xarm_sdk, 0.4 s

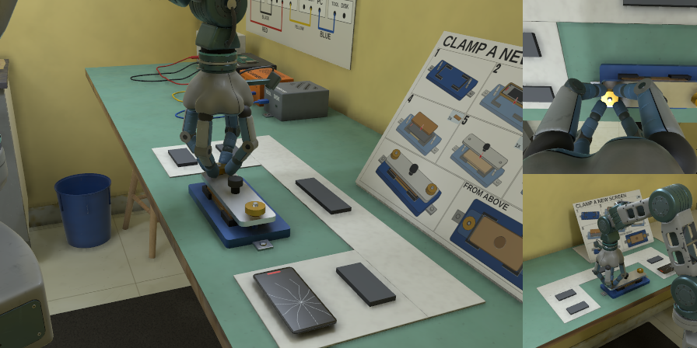R 506 19 53, 0 0 -100, -94 -35 0, 22, tips 0 -21 157, 21 0 157, 0 21 157, -21 0 156. Base. Camera -73 -592 387, 69 61 -39, 67 -74 2
arm.set_servo_cartesian([506.4, 19.4, 53.3, 179.9, 0.0, -69.3])
arm.set_gripper_position(119)
arm.move_thumb(0.0, -20.8, 156.9)
arm.move_index(20.7, 0.0, 156.8)
arm.move_middle(0.0, 20.6, 157.1)
arm.move_ring(-21.0, 0.0, 156.4)
base.move(0.0, 0.0, 0.0)

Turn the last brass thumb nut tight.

arm.set_servo_cartesian([505.4, 19.4, 54.6, 180.0, 0.0, -89.8])
arm.set_gripper_position(42)
arm.move_thumb(0.0, -11.3, 152.5)
arm.move_index(7.0, 0.0, 149.9)
arm.move_middle(0.0, 5.4, 149.8)
arm.move_ring(-7.7, 0.0, 150.1)
